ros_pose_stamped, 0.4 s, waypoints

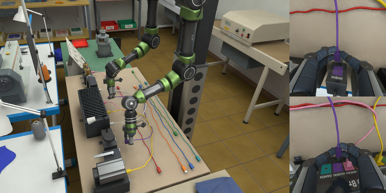R 388 -126 872, 4 15 -99, -8 99 15, 8, tips 0 -12 144, 12 12 146, -12 15 147. L 385 298 857, 4 -15 -99, 7 99 -15, 8, tips 0 12 144, 12 -11 146, -12 -14 147. Base. Camera 630 1125 1768, -30 -76 -58, -94 34 4
right_pose: {position: {x: 0.3879, y: -0.1264, z: 0.8717}, orientation: {x: -0.041, y: 0.996, z: 0.076, w: 0.022}}
right_gripper: {position: 0.0077}
right_thumb: {thumb_x: 0.0000, thumb_y: -0.0116, thumb_z: 0.1437}
right_index: {index_x: 0.0115, index_y: 0.0118, index_z: 0.1461}
right_middle: {middle_x: -0.0115, middle_y: 0.0146, middle_z: 0.1466}
left_pose: {position: {x: 0.3854, y: 0.2981, z: 0.8571}, orientation: {x: 0.032, y: 0.996, z: -0.075, w: 0.024}}
left_gripper: {position: 0.0077}
left_thumb: {thumb_x: 0.0000, thumb_y: 0.0124, thumb_z: 0.1440}
left_index: {index_x: 0.0115, index_y: -0.0110, index_z: 0.1460}
left_middle: {middle_x: -0.0115, middle_y: -0.0138, middle_z: 0.1467}
base: {forward: 0.0000, left: 0.0000, turn_left: 0.000}

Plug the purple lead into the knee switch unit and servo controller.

right_pose: {position: {x: 0.3987, y: -0.1269, z: 0.8688}, orientation: {x: -0.042, y: 0.996, z: 0.074, w: 0.015}}
right_gripper: {position: 0.0000}
right_thumb: {thumb_x: 0.0000, thumb_y: 0.0059, thumb_z: 0.1350}
right_index: {index_x: 0.0115, index_y: -0.0030, index_z: 0.1390}
right_middle: {middle_x: -0.0115, middle_y: -0.0014, middle_z: 0.1396}
left_pose: {position: {x: 0.3951, y: 0.2987, z: 0.8541}, orientation: {x: 0.037, y: 0.996, z: -0.073, w: 0.025}}
left_gripper: {position: 0.0000}
left_thumb: {thumb_x: 0.0000, thumb_y: -0.0055, thumb_z: 0.1356}
left_index: {index_x: 0.0115, index_y: 0.0039, index_z: 0.1391}
left_middle: {middle_x: -0.0115, middle_y: 0.0033, middle_z: 0.1397}
base: {forward: 0.0000, left: 0.0001, turn_left: 0.000}
